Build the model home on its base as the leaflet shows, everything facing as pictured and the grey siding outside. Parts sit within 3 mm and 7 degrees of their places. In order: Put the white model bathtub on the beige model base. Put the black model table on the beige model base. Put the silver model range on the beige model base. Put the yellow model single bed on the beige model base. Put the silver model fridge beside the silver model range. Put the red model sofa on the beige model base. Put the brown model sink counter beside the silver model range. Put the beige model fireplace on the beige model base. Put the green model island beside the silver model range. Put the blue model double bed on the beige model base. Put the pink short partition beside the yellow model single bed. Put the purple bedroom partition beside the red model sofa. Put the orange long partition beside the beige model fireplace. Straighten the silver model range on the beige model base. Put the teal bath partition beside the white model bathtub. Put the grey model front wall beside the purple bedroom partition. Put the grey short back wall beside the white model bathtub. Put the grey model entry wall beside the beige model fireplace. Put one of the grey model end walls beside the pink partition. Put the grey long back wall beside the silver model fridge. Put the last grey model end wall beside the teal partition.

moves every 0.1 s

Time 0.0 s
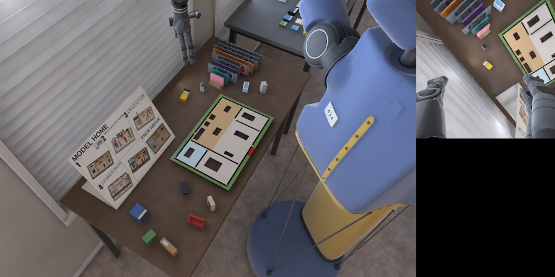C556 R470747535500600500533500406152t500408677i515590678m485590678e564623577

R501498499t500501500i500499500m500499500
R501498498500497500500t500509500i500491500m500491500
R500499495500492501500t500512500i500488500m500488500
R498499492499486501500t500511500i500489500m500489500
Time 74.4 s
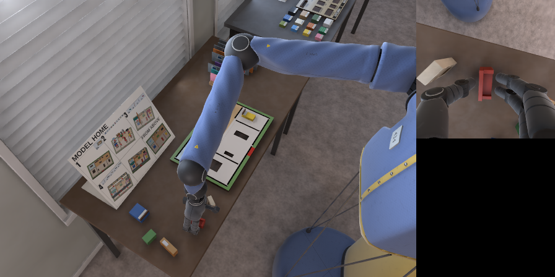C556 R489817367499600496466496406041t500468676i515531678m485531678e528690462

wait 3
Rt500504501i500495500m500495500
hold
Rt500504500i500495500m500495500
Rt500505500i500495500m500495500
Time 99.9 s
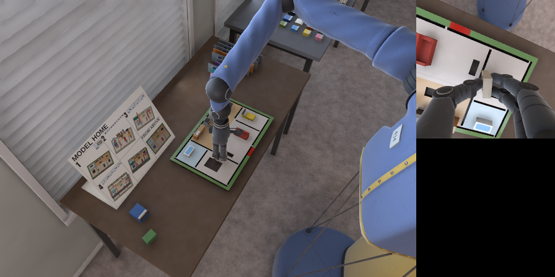C556 R515806440505600492473494404011t500484676i515517678m485518677e568678524

R521499515500524499500e527506521
R516500509500517499500e520505515
R511499506500511499500e515504511
R505498502500506499500e507502505
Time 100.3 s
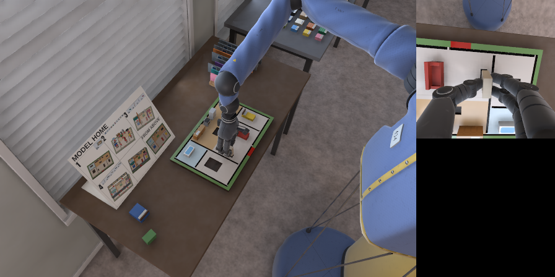C556 R521806444505599491451494413011t500484676i515517678m485518677e577680531

R502499500e504501503
Re500500500
hold
hold
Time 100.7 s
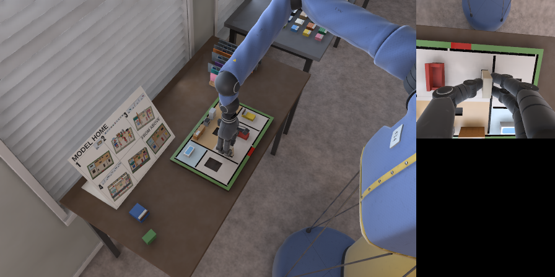C556 R521806445505599491450495414011t500484676i515517678m485518677e577679531

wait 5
R500499498
hold
hold
R501498499t500525488
hold
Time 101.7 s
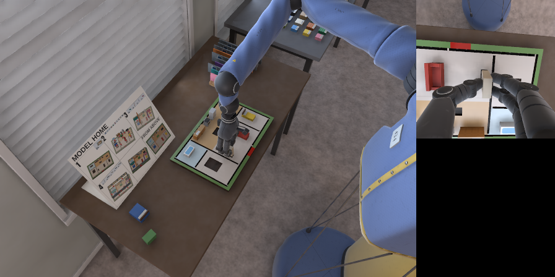C556 R521807444505599491450495414011t500484676i515517678m485518677e577679531

R502499500499501501500
R504500501496502503500
R504500501495501503500
R503501501
